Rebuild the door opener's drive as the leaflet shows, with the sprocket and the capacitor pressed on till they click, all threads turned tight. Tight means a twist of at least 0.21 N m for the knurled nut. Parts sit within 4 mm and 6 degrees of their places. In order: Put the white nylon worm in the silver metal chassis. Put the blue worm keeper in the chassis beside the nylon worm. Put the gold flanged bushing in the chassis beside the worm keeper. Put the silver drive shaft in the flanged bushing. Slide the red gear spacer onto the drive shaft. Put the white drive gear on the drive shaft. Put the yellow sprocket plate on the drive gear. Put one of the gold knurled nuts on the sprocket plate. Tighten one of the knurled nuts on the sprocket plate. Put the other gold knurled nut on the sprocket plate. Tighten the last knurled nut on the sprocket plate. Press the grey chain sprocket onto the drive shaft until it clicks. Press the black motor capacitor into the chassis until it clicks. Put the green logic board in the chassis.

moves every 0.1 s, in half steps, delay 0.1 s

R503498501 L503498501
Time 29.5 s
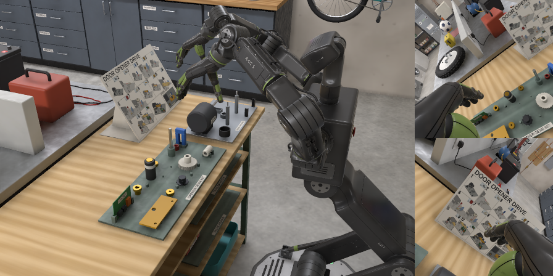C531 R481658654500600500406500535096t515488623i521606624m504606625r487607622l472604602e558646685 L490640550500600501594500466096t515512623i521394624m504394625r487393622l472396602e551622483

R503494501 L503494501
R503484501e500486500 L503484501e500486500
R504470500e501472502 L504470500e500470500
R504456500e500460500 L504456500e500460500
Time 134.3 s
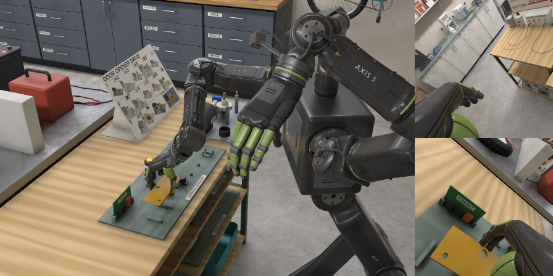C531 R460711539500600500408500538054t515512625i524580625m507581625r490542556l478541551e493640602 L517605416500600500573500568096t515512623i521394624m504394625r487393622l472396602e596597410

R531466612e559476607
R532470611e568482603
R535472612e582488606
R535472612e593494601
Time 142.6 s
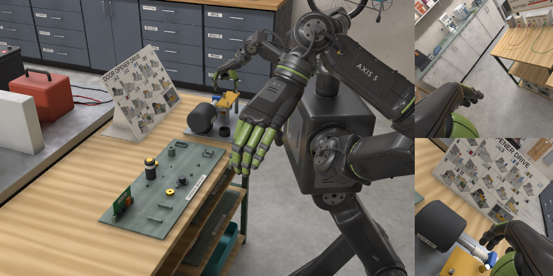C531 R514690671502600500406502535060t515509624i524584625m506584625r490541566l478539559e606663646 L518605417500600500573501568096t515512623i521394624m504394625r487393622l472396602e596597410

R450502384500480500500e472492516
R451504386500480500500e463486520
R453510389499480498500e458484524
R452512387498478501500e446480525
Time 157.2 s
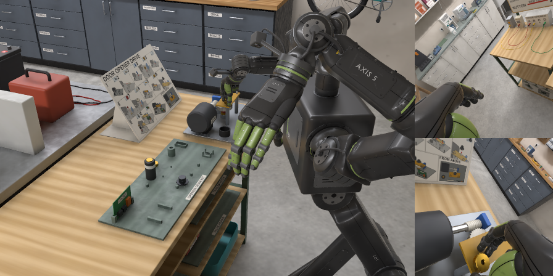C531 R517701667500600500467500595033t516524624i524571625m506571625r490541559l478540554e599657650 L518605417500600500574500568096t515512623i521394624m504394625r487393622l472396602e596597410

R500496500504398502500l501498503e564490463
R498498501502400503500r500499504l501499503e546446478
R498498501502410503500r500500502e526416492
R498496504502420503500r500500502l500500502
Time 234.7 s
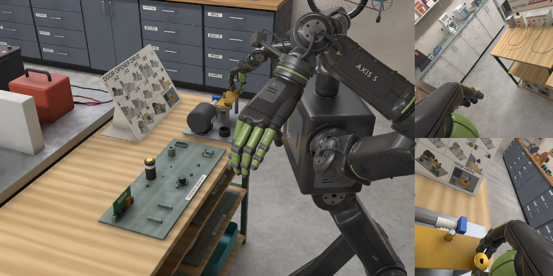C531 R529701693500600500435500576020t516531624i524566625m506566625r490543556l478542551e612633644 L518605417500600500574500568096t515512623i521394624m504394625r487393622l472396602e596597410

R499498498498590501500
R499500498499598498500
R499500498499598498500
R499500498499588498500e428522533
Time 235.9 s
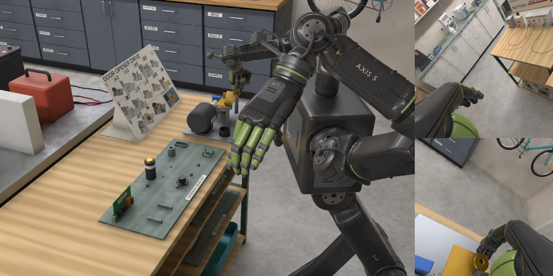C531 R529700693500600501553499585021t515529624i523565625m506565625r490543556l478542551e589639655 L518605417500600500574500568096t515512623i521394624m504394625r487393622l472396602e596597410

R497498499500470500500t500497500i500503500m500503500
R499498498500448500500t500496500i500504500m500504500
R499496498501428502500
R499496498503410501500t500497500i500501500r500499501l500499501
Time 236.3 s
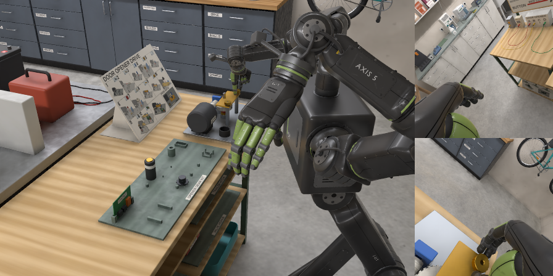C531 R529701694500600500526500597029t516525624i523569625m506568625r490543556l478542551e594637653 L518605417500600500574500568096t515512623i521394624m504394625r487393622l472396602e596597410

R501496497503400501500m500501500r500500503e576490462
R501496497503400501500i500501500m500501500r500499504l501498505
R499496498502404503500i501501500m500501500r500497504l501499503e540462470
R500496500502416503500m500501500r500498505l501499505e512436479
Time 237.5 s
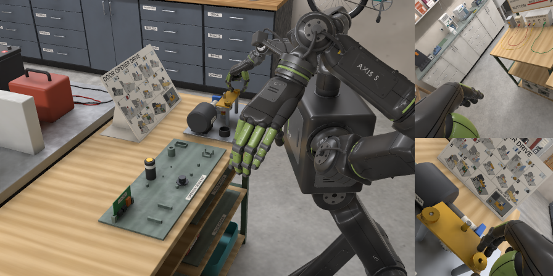C531 R529701693500600499400500503033t516523624i524570625m506571625r490540566l478539559e608643647 L518605417500600500574500568096t515512623i521394624m504394625r487393622l472396602e596597410

R496498498503394501500
R496498498504394499500
R498500497503402498500
R498500497503414498500
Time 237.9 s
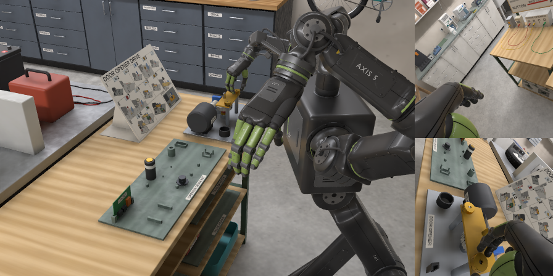C531 R529700693499600500420499440033t516523624i524570625m506571625r490540566l478539559e595647653 L518605417500600500574500568096t515512623i521394624m504394625r487393622l472396602e596597410

R501500497502434499500
R501500497501454497500
R501498497502474496500
hold
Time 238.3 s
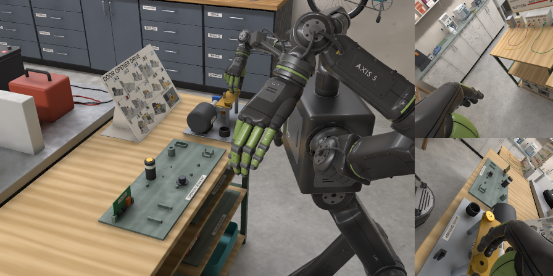C531 R529700693499600499453499412033t516523624i524570625m506571625r490540566l478539559e579646657 L518605417500600500574500568096t515512623i521394624m504394625r487393622l472396602e596597410

hold
hold
R497500499t499503500i500497500m500497500
R497500499t500509500i500491500m500491500
R499500498500502500500t500505499i500498500m500498499r500500499
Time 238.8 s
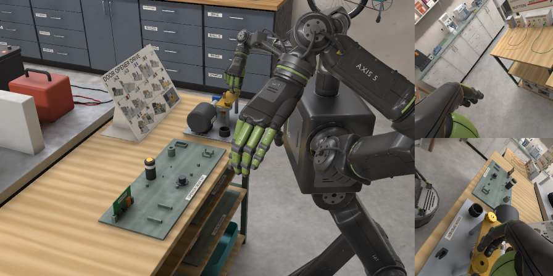C531 R529700693500600500455500411031t515524624i524570625m506570625r490540566l478539559e577646657 L518605417500600500574500568096t515512623i521394624m504394625r487393622l472396602e596597410

R499498498500504500500t500503500i500497500m500497500r500499500
R499496498500516500500t500505499i499497499m500497499
R499496498500530500500t501512497i499493498m500493498r500500497l501500498
R499498498500552500500t502520493i498491497m499491496
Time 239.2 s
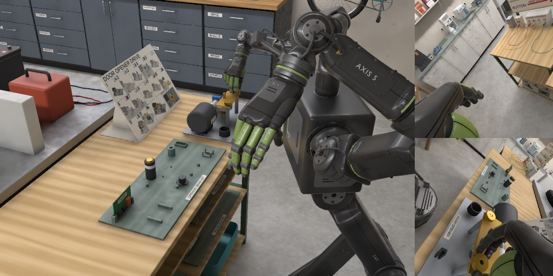C531 R529701693500600500450500413023t515528624i524565625m506565625r490540566l478539559e579646657 L518605417500600500574500568096t515512623i521394624m504394625r487393622l472396602e596597410

R500496500498572501500t502519494r500500497l501500497
R500496500498590501500i498490497m500491497r500500497
R500496500498602501500l500500498
R500494500498606501500m500491497r500500497l500500498
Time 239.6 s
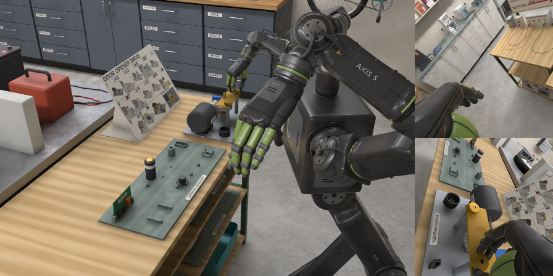C531 R529701693501600500415501447020t515530624i524565625m506565625r490540562l479539556e594647653 L518605417500600500574500568096t515512623i521394624m504394625r487393622l472396602e596597410

R498494501498604501500
R498494501499592503500r500501497l500501498
R498494501499578503500
R497494502500570500500e503422486
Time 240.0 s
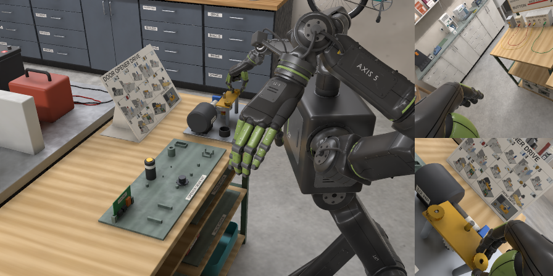C531 R529701693501600499402501519020t516530624i524565625m506564625r490540559l479540554e610639646 L518605417500600500573501568096t515512623i521394624m504394625r487393622l472396602e596597410

R496494501500564500500r500501498l500501498
R496494501499558503500
R496496498498554501500e479454497
R496496498497556499500r499502499l500501499
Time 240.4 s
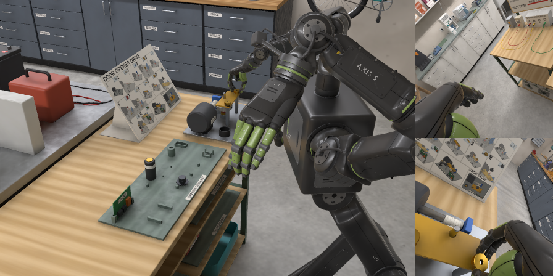C531 R529701693500600499422501562020t516529624i524565625m506564625r490541557l478541551e607622644 L518605417500600500574500568096t515512623i521394624m504394625r487393622l472396602e596597410

R496496498497566499500e487502509
R496498498499574498500
R494498499500582500500
R496498498497596499500
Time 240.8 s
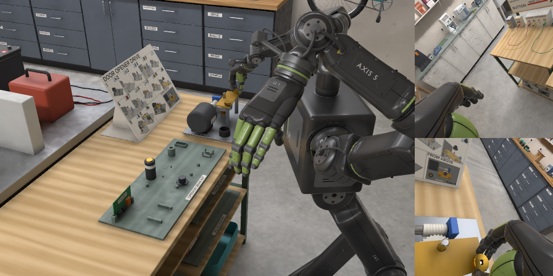C531 R529701693500600499465500594020t514529624i523564625m506564625r490543556l478542551e602622647 L518605417500600500574501568096t515512623i521394624m504394625r487393622l472396602e596597410

R497498499497602499500
R497500499498594497500
R496500498498578497500
R496500498497558499500t504519494i499492498
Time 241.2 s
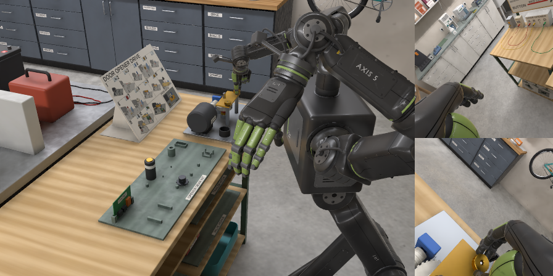C531 R529700694499600500526500597020t513529624i523564625m506564625r490543556l478542551e592626652 L518605417500600500574500568096t515512623i521394624m504394625r487393622l472396602e596597410

R498500497497538499500
hold
hold
Rt503516495i499493498m500492497
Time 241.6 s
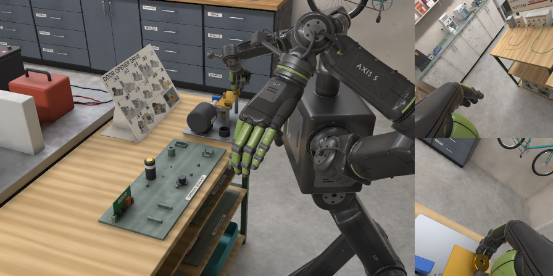C531 R529700694499600501553500585020t514529624i524564625m506564625r490543556l478542551e586629654 L518605417500600500574500568096t515512623i521394624m504394625r487393622l472396602e596597410

R499498498499498498500t501507498i500497499m500497499
R498498497499486498500t500499500i500501500m500501500
R498498497500470500500t500497500i500503500m500503500
R499498498500448500500t500496500i500505500m500504500e540484485
R499498498500428500500t501495500i500505500m500505500r500499504l501498503
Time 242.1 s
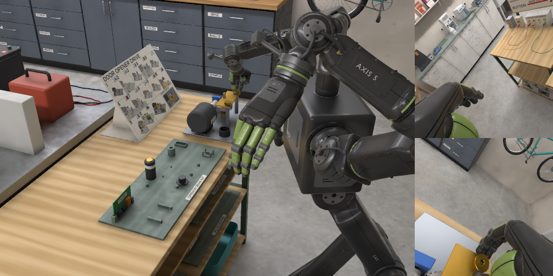C531 R528700694500600500543500590024t514527624i524566625m506567625r490543556l478542551e588628653 L518605417500600500574500568096t515512623i521394624m504394625r487393622l472396602e596597410

R501498497503412501500l500499503
R502496499503402501500m500501500r500498507l501498505
R502496499503406501500
R502498499503416501500r500500503l500500502
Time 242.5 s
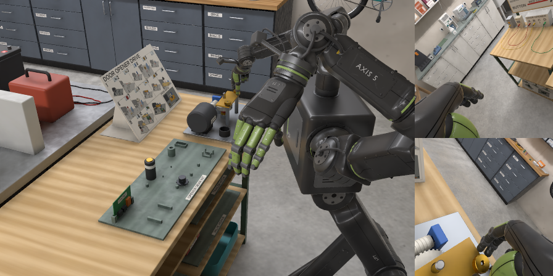C531 R528701694500600500483501598033t515523624i524571625m506571625r490541560l478540554e600622648 L518605417500600500574500568096t515512623i521394624m504394625r487393622l472396602e596597410

R499498498501426502500r500500502l500500502
R498498501501438502500r500500502
R499496503503448501500e504494495
R502496503503450501500r500500502l500500502
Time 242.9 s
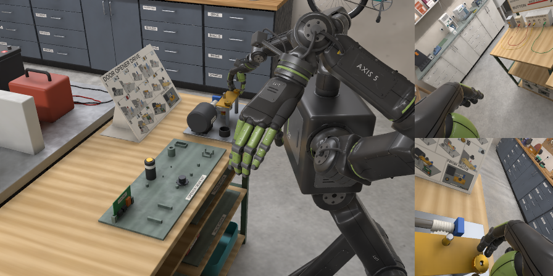C531 R529701693500600499433501574033t515523624i524571625m506571625r490541564l478540558e604618644 L518605417500600500574500568096t515512623i521394624m504394625r487393622l472396602e596597410

R502496503503450501500
R500498500503442501500l501500501
R499500498502434499500
R496500498502428499500
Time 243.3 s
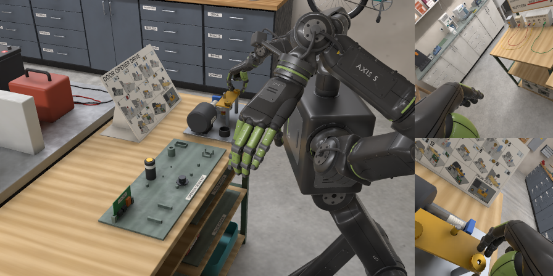C531 R529700694500600500410500543033t515523624i524571625m506571625r490541566l478540559e610629644 L518605417500600500574500568096t515512623i521394624m504394625r487393622l472396602e596597410

R496500498503416498500
R498500497503402498500
R498500497503394501500
R498500497503394501500
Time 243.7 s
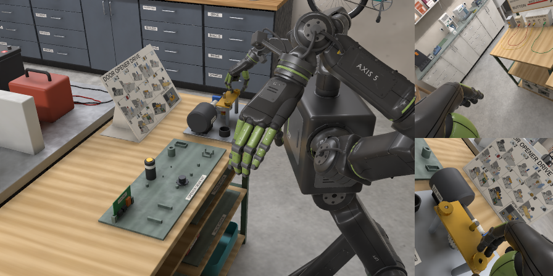C531 R529701693500600500402500483033t515523624i524571625m506571625r490541566l479540559e604644649 L518605417500600500574500568096t515512623i521394624m504394625r487393622l472396602e596597410

R499500498503402498500
R499500498503416498500
R498500497503436498500
R499500496502456496500
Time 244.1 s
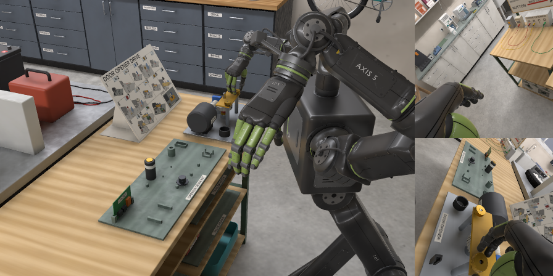C531 R529701694499600499437499423033t515523624i524571625m506571625r490541566l479540559e584646656 L518605417500600500574500568096t515512623i521394624m504394625r487393622l472396602e596597410

R501500497502476496500
hold
R502498499
hold
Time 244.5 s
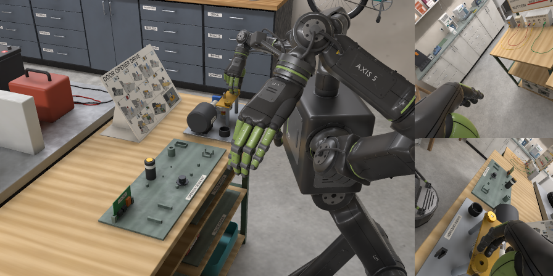C531 R529701693500600500455500411033t515523624i524571625m506571625r490541566l479540559e578646657 L518605417500600500574500568096t515512623i521394624m504394625r487393622l472396602e596597410

hold
hold
Rt500510500i500490500m500490500
R498498501t500511500i500489500m500489500
R500498500500502500500t500503500i500498500m500499500
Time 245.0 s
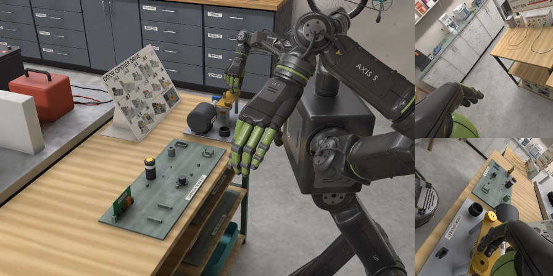C531 R529701693500600500454500411029t515525624i524568625m506568625r490541566l479540559e578646657 L518605417500600500574500568096t515512623i521394624m504394625r487393622l472396602e596597410

R500498500500504500500t501504499i499499499m500498498r500500499
R499498498500516500500t502512496i498495497m500494496r500500497l500500497
R499498498500530500500t502518494i498491497m500490496
R500496500498552501500t502516495r500500497
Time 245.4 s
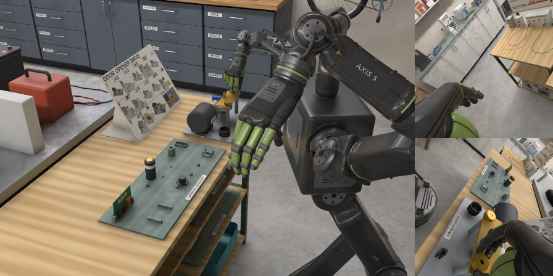C531 R529701694500600500450500413021t515529624i524565625m506566625r490541565l479540558e579646657 L518605417500600500574500568096t515512623i521394624m504394625r487393622l472396602e596597410

R500494500498572501500t501516495i499490498m499490497r500500497l501501498
R500494500498590501500l501501498
R500494500498600501500r500500497l501501498
R498494501498608501500i498490497l500500498
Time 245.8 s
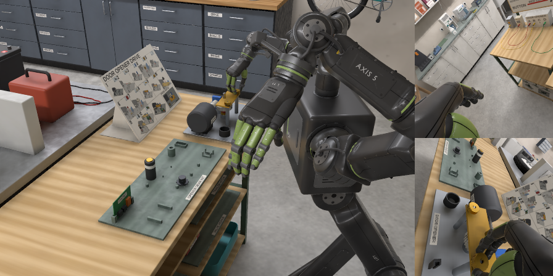C531 R529701693501600500415500447020t515530624i524565625m506565625r490541562l479540555e594646653 L518605417500600500573500568096t515512623i521394624m504394625r487393622l472396602e596597410

R498494501498606501500t501516495r500501497l500500498
R498494501499592503500
R498494504501578502500r500501497l500501498
R498494504501570502500
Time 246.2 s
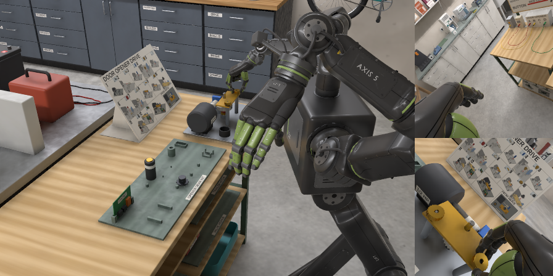C531 R529701693501600499402501519020t516530624i524565625m506564625r490541558l479541553e609638646 L518605417500600500573500568096t515512623i521394624m504394625r487393622l472396602e596597410

R497494502501562502500
R497494502501552502500t499517494r500501499
R496494501498548501500e458428495
R496496501498546501500e467454498
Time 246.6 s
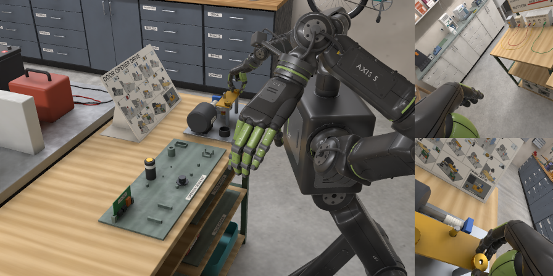C531 R529701693500600500423501564020t515529624i524564625m506563625r490542556l478542551e603615644 L518605417500600500573501568096t515512623i521394624m504394625r487393622l472396602e596597410

R497496499497552499500
R497496499497562499500
R497496499500572500500
R497498499500582500500
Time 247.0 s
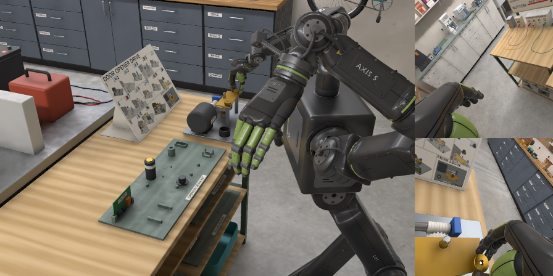C531 R529701693500600499450501587020t514529624i524564625m505563625r490542556l478542551e600613644 L518605417500600500574500568096t515512623i521394624m504394625r487393622l472396602e596597410

R497498499497594499500
R497498499496598498500
R497498499496590498500
R496498498499574498500t503519494i499493498m501493497r499501500
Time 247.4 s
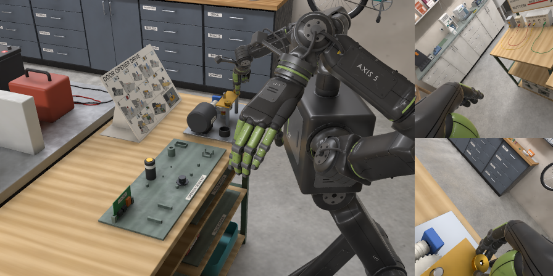C531 R529701694499600500513500599020t513529624i524563625m505563625r490542556l478542551e592618650 L518605417500600500574500568096t515512623i521394624m504394625r487393622l472396602e596597410

R498498497499554498500e466532518
R499498498497532499500
R499500498497514499500
hold
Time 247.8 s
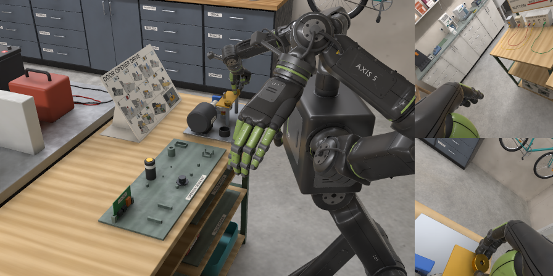C531 R529700694500600501552500586020t512529624i524563625m507564625r489543556l478542551e584624653 L518605417500600500574500568096t515512623i521394624m504394625r487393622l472396602e596597410

Rt505519495m499492497
hold
Rt502510498i499496499m500496499
Rt499500500i500499500m501500500
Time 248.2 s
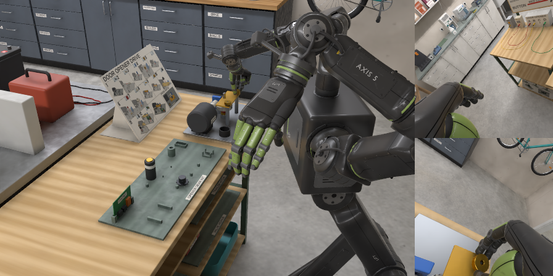C531 R529700694500600500553500585020t513529624i524563625m506564625r489543556l478542551e584625654 L518605417500600500574500568096t515512623i521394624m504394625r487393622l472396602e596597410

R497498499500492500500t499498500i500502500m501502500
R496498498500478500500t499496500i500504500m500504500
R498498497500458500500t500496500i500505500m500504500
R501498497503438501500m500503500
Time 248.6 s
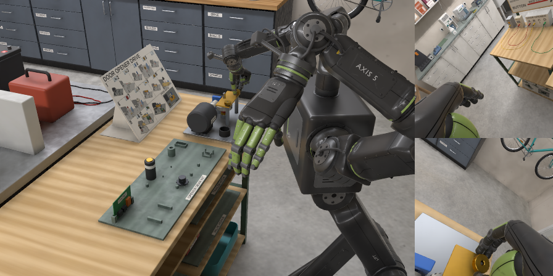C531 R528700694500600500547500588025t512526624i524565625m507567625r489543556l478542551e585624653 L518605417500600500574500568096t515512623i521394624m504394625r487393622l472396602e596597410

R502496499503418501500i500502500m500502500r500499501l500499501
R502496499503404501500t501499500i500502500r500500503l500498504
R501496497503402501500t502500500r500498505l500499503
R501496497501406502500r500499503l501499505
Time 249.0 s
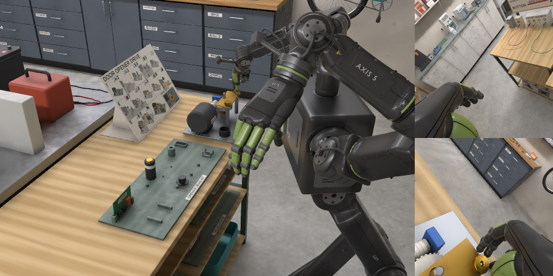C531 R528701694500600500492500600032t513523624i524570625m507570625r490542558l478540553e595617648 L518605417500600500574500568096t515512623i521394624m504394625r487393622l472396602e596597410

R499496498501414502500r501497504l501499504
R498496501504432502500t501500500r501498504l501499504e498470487
R498496504504450502500r500499503
R499496506503460501500
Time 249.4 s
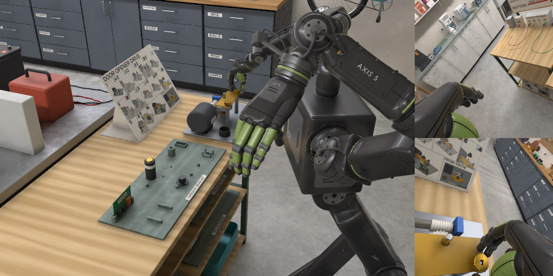C531 R529701693501600499435501576032t514523624i524571625m507570625r490539563l479539558e599611643 L518605417500600500574501568096t515512623i521394624m504394625r487393622l472396602e596597410

R499496503503462501500r500501501
R500498500502458499500r500501501
R502498499502448499500r500501501
R500498500502438499500
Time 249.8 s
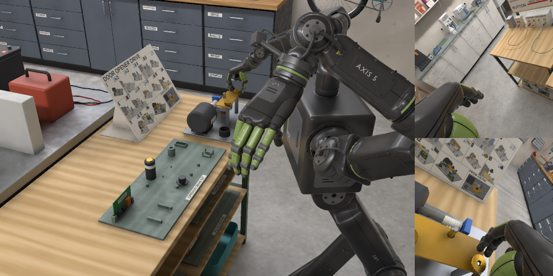C531 R529701694500600500416500554033t515523624i524571625m507570625r490540565l479539559e606620644 L518605417500600500574500568096t515512623i521394624m504394625r487393622l472396602e596597410

R499500498502428499500
R496500498502416499500
R496500498504402499500
R498500497504394499500
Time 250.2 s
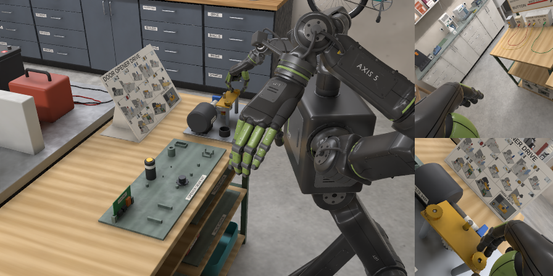C531 R529701694500600499400500504033t515523624i524571625m507570625r490540566l479539559e607639647 L518605417500600500574500568096t515512623i521394624m504394625r487393622l472396602e596597410

R498500497503394498500
R498500497503402498500
R498500497503414498500
R501498497501434497500
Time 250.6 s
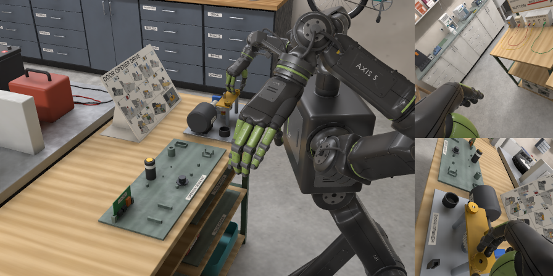C531 R529701694499600500425499434033t515523624i524571625m507570625r490540566l479539559e589646655 L518605417500600500574500568096t515512623i521394624m504394625r487393622l472396602e596597410

R501500497501454497500
R501500497502474496500
hold
hold
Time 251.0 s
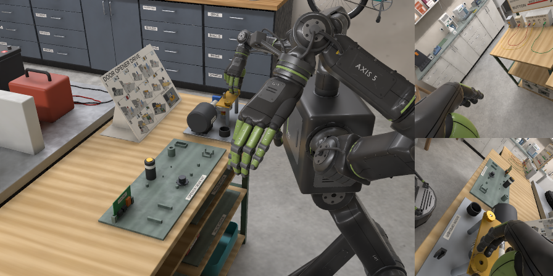C531 R529701693500600499454499411033t515523624i524571625m507570625r490540566l479539559e577645657 L517605417500600500574500568096t515512623i521394624m504394625r487393622l472396602e596597410

hold
hold
R499500498t500509500i499490500m500491500
Rt500503500i499498500m500499500
R500498500500502500500t501510498i499495499m499496499r500500498l500500499
